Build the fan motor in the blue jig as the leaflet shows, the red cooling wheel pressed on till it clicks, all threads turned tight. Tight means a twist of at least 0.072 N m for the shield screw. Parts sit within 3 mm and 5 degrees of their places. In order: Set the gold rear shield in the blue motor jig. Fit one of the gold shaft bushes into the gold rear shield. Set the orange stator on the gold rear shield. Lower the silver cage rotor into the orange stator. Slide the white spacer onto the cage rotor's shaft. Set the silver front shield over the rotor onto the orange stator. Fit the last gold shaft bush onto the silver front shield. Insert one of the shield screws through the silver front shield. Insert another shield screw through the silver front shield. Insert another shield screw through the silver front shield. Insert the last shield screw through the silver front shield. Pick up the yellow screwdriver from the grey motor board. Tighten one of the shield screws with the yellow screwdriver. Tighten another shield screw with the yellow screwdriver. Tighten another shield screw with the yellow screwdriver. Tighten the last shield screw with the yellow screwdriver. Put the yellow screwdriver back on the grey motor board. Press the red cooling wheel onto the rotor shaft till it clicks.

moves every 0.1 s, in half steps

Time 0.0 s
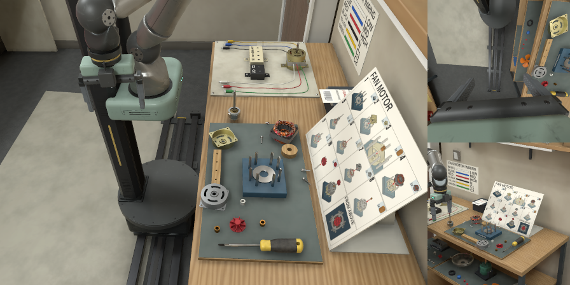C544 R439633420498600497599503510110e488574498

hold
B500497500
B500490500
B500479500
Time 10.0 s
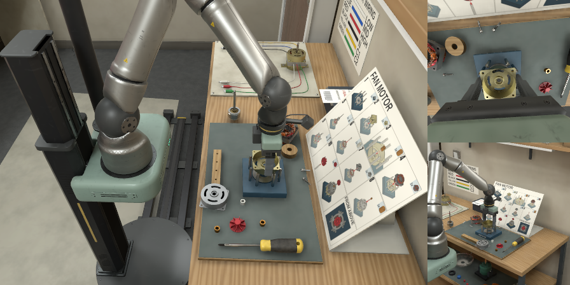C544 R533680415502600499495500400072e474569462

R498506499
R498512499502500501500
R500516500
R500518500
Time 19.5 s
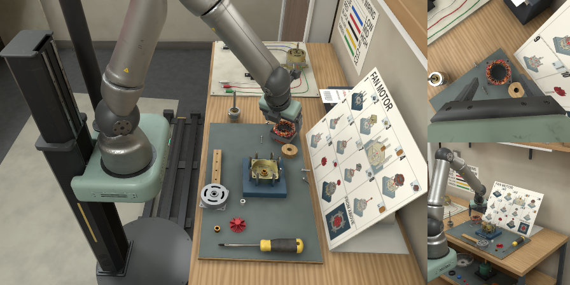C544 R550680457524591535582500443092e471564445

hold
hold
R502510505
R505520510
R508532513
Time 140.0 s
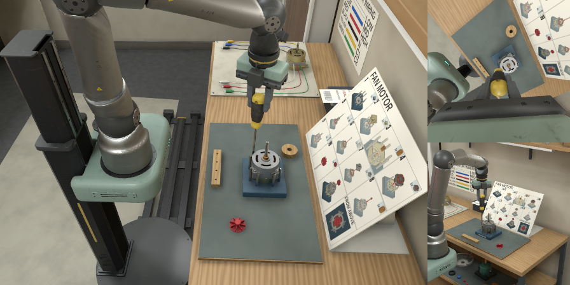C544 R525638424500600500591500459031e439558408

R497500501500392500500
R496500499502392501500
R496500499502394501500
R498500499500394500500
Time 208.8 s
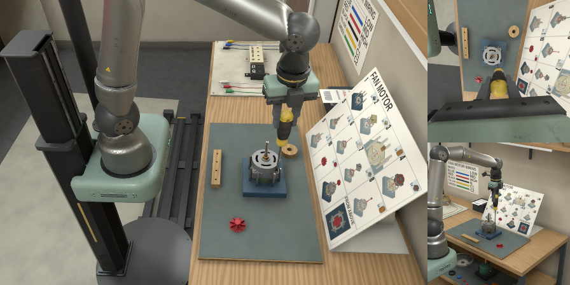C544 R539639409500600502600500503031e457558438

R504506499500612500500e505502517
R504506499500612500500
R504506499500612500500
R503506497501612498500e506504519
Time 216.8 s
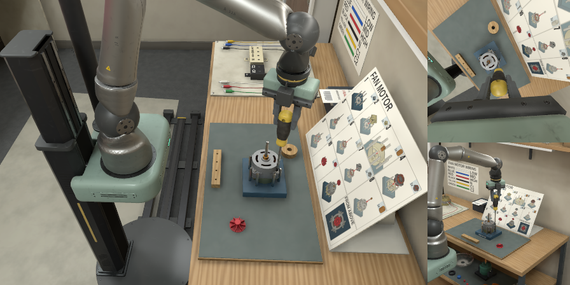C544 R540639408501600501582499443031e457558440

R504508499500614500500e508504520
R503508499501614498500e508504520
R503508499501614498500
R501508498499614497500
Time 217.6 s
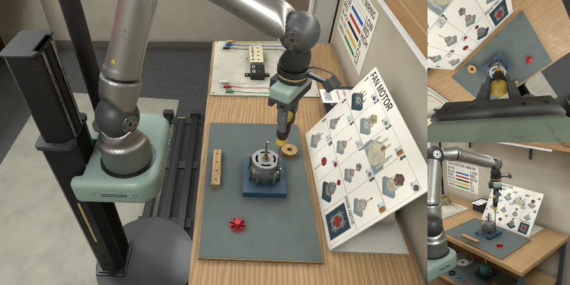C544 R539639407501600498431499428031e463562453

R501508498498594499500e524520545
R500508500498576499500e522520540
R498508499498566499500e521520537
R498508499498564499500
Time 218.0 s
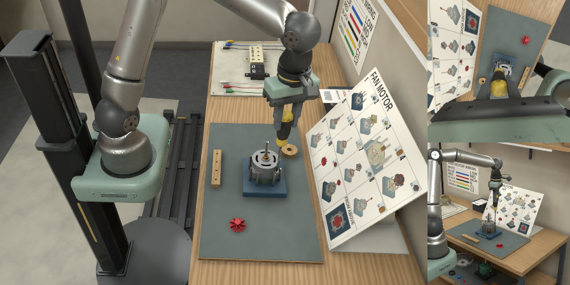C544 R539639407499600498403499477031e468566461

R500508500498564499500
R500508500498564499500
R500508500498566499500
R498508499498566499500
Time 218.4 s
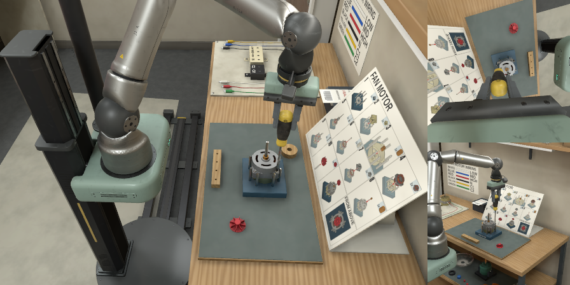C544 R539639407498600499403499526031e472570467

R500506500498564499500e527532537
R500506500498560499500
R500506500497538501500
R500506500
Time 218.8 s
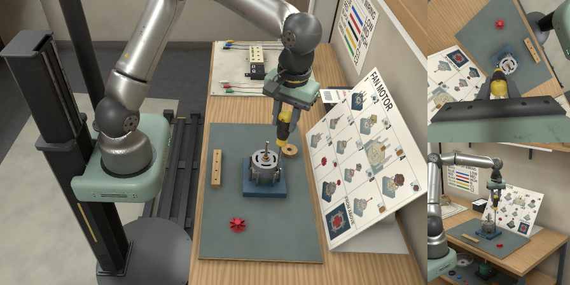C544 R539639407498600499417499556031e477576473

hold
hold
R500506500498520499500
R500506500498540499500
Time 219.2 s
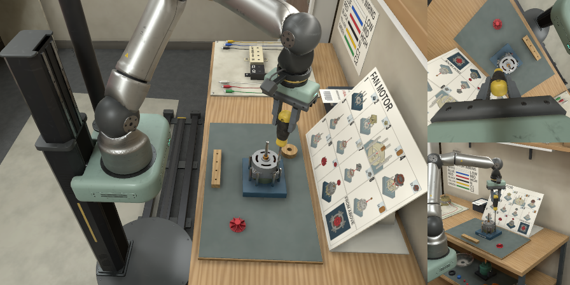C544 R538639407498600499424499565031e478576473

R500506500497546501500
R500506500497548501500
R499506502498550499500
R499506502498550499500
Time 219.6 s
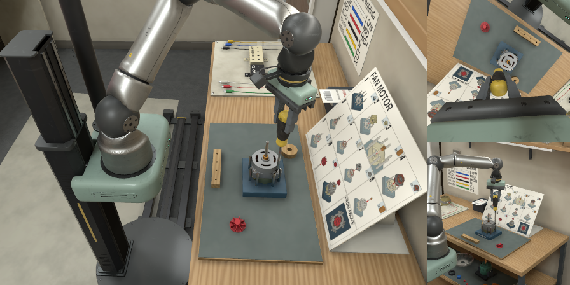C544 R538639407498600500452499588031e481581477

R500506500497550501500
R500506500497546501500e524530517
R500506500498530499500
hold
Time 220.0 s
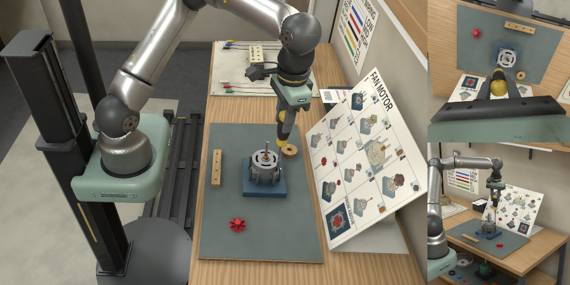C544 R538639408498600500476499597031e485585479

hold
R500506500497494501500
R501504498498486499500
hold
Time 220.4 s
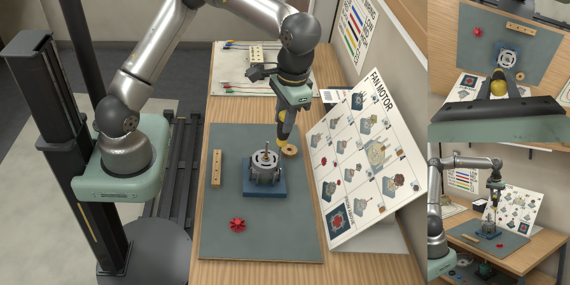C544 R538639408498600500470499596031e484585479

R501504498500496500500
hold
R500504500
R500504500497498501500
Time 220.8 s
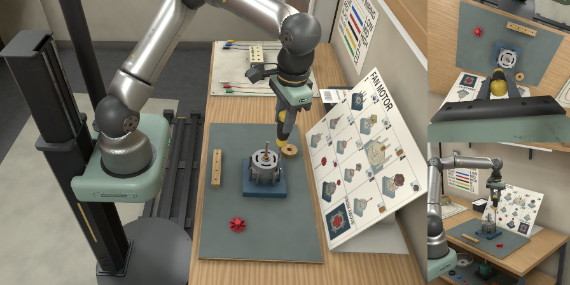C544 R538639408498600500469499595031e484584479

R500496500497490501500
R500486500498476499500
R500468500500456500500
R501460503499438502500
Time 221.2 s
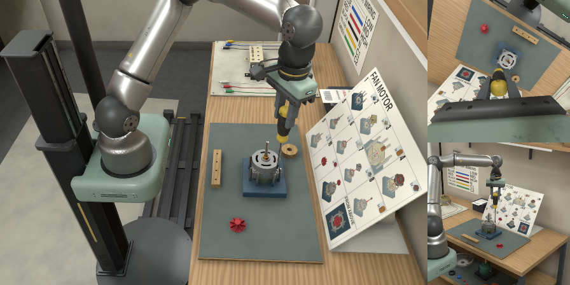C544 R538634408497600499446500584031e481581477

R502472511500418500500
R504490525500400500500e450458480
R504500531500394500500e449460477
R505502534502390501500e448460468
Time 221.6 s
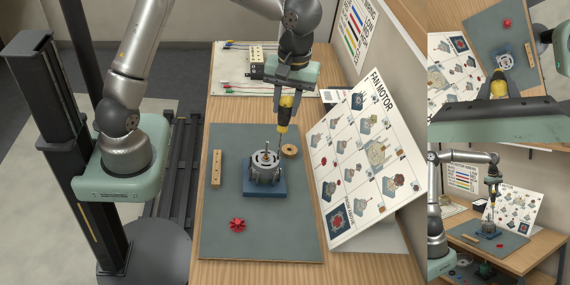C544 R539632413499600497403499524031e471572472

R504500531502390501500
R504502529500392500500
R504504529500398500500
R503502527500410500500
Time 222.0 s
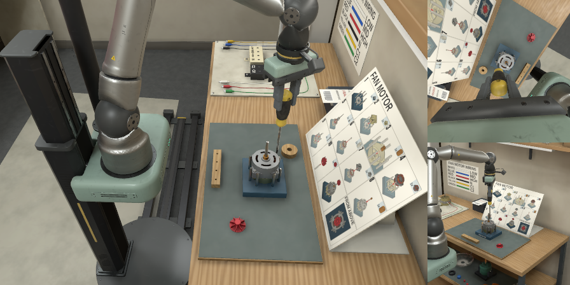C544 R540633420501600497416499446031e460563462

R501502520500434500500
R500502511500460500500
R502500505502480501500
hold
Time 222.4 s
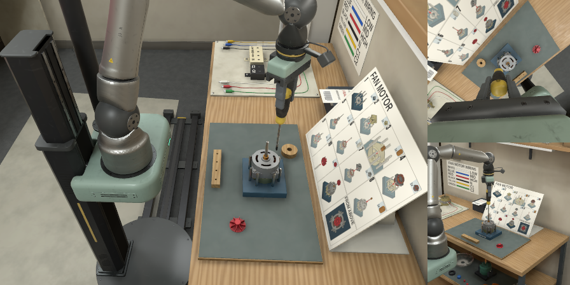C544 R540633422501600498433499426031e457561457

R500500500500500500500
hold
hold
hold
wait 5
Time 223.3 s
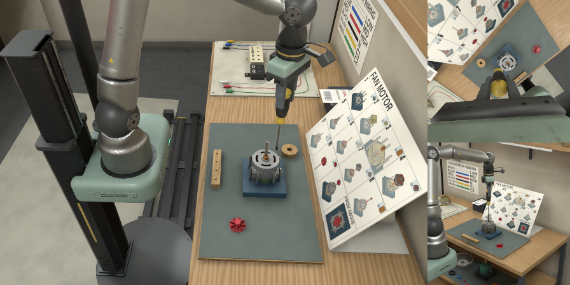C544 R540633422501600498433499426031e457561457

R500510500499500502500
R500520500
R502520501
R500514500
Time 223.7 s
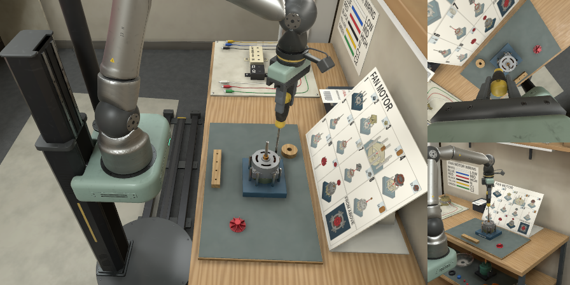C544 R540637422500600497433498426031e458561458

R500512500e507504509
R500512500500504500500
R498506499500520500500
R498504499500540500500
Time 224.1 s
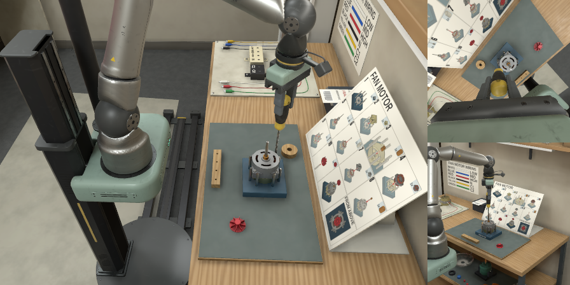C544 R540638422500600498425499433031e459562459

R498504499499568502500
R498504499497592501500e528532557
R497504501497602501500
R497504501497604501500
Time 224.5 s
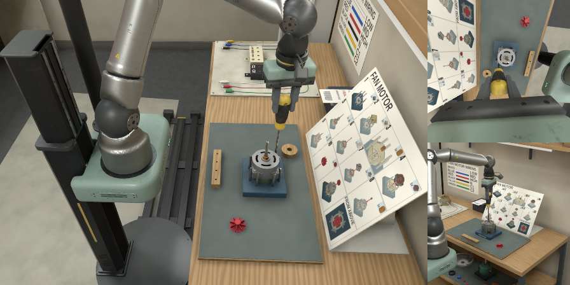C544 R540638422499600498400499496031e464568469

R496504501497604501500e537544558
R496504501497604501500
R497504501497604501500
R497504501497604501500
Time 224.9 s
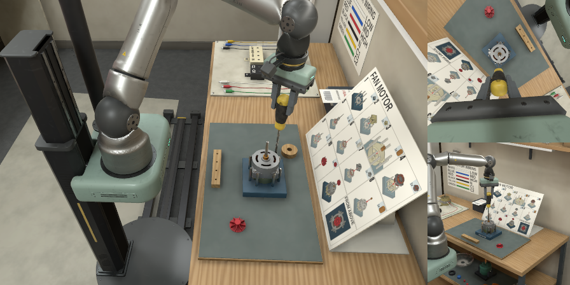C544 R539638422497600500427498568031e472577480

R497504503497604501500e541556545
R497504503497602501500
R499504504497602501500
R499504502497604501500
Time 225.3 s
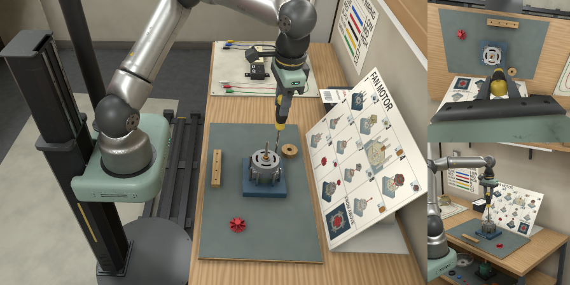C544 R539638422498600501496499600031e479588488

R499504502499604502500
R501504503499602502500e539558522
R501504503497592501500
R501504503497574501500
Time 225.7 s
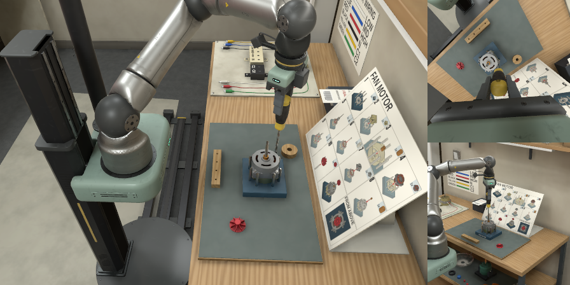C544 R539638423499600502563499578031e487599492

R499504502497544501500
hold
hold
hold
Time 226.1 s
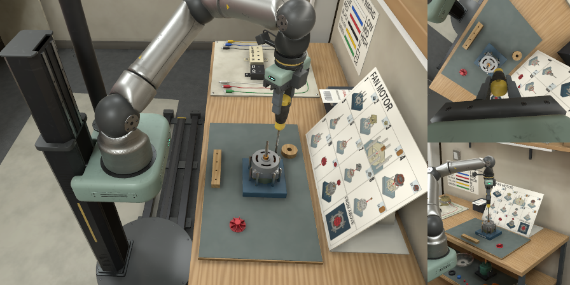C544 R539638423499600502572499569031e489602493

R501498498499494502500
R499490497499486502500
R498490499500474500500
R498496499500456500500
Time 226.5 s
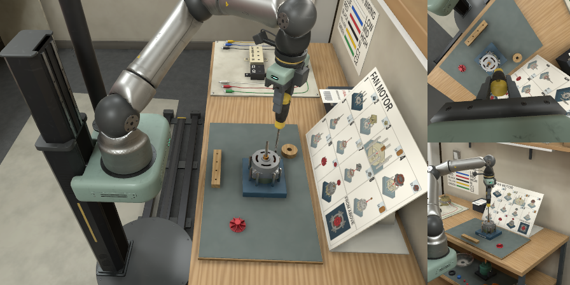C544 R539637423498600502561500580031e487599492

R501500498500428500500e478468490
R499498497500404500500
R499498497500396500500
R499498497502394501500
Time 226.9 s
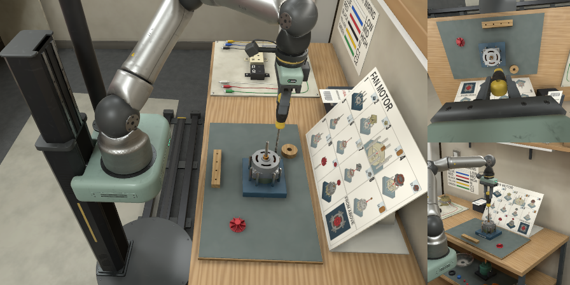C544 R539637422497600500493499600031e481590489

R501500498502392501500e463448472
R501500498500392500500
R503500499500392500500
R503498497502392501500
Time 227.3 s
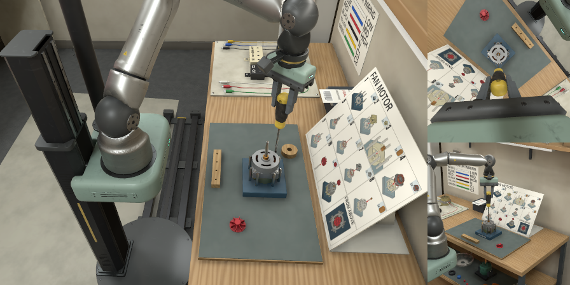C544 R539637422497600498421499561031e473578482

R503498497502392501500e464454453
R503500499502392501500
R502500501500392500500
R502498501501392498500e465460445
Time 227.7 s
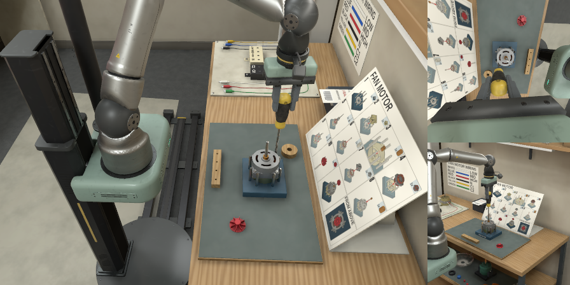C544 R540637422499600497402498483031e464568470

R501498503502392501500
R503500503502392501500
R504500501502394501500
R501500503500394500500e480480448
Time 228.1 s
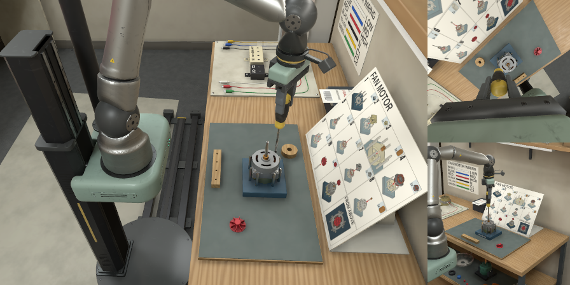C544 R541637422500600498446498416031e458561457

R501498503500392500500
R501498503502392501500
R499500502502392501500e489492466
R499500504500394500500
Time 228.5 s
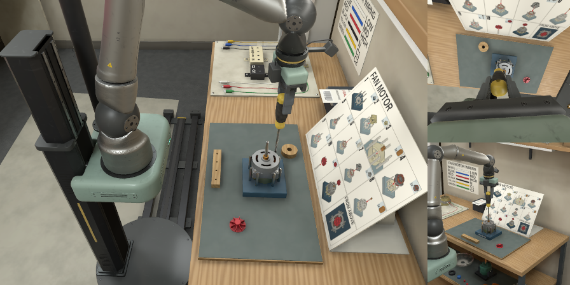C544 R540637423501600499526499403031e455558448

R499498504500394500500
R499498502502392501500
R497500501502392501500
R497500501501392498500
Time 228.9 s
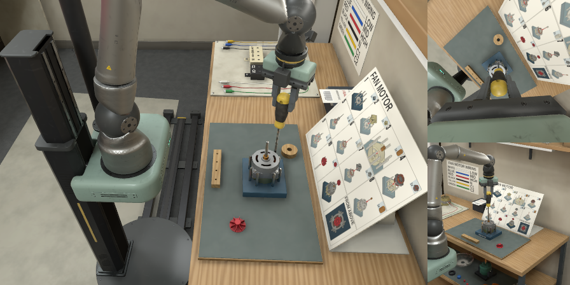C544 R540637423501600501589500454031e454558442

R497500501501392498500e498498493
R497500501500392500500
R497500501500392500500
R497498497500394500500
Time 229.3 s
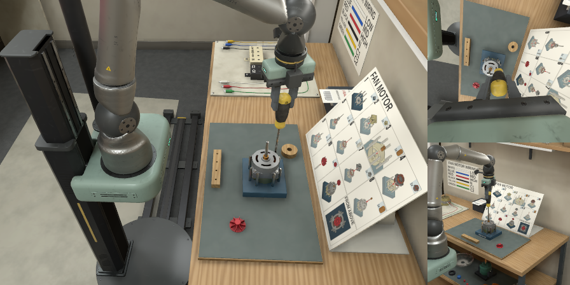C544 R540637423500600502597500525031e453557441

R497498497500406500500
R498500499500426500500
R498500499502458501500
R500500500
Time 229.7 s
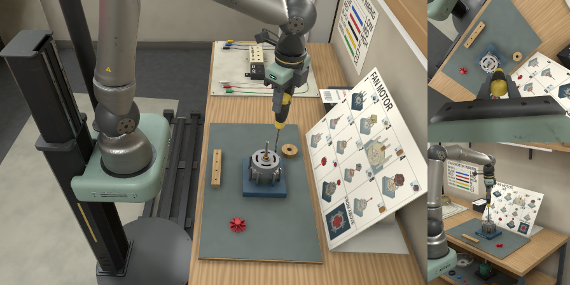C544 R539637423499600502569499572031e454557439

R500500500500498500500
hold
hold
R502500501
R501502503
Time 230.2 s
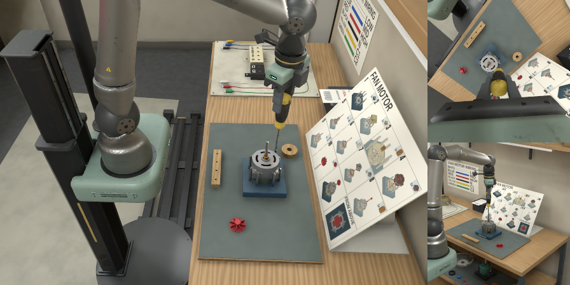C544 R539637423499600502569500572031e454557439

R502506501
R500510500500502500500
R500508500500518500500
R500504500500542500500
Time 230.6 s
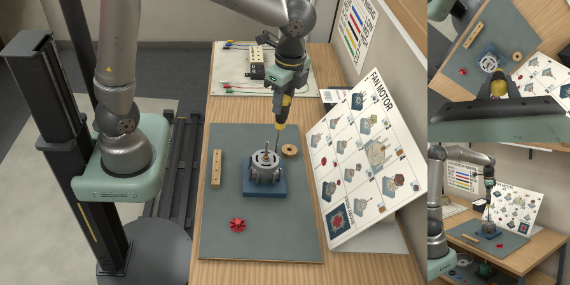C544 R539638423499600502573499568031e454557440

R502504501500572500500e502502511
R504504501500598500500
R504504501497608501500
R504504501500610500500
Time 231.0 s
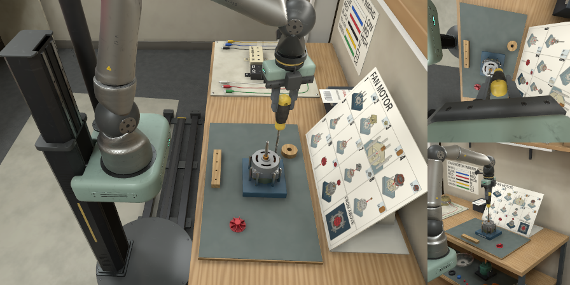C544 R540638423500600502600500508031e454557442

R503504499500610500500
R503504499500610500500e502504518
R503504499498612499500
R503504499498612499500
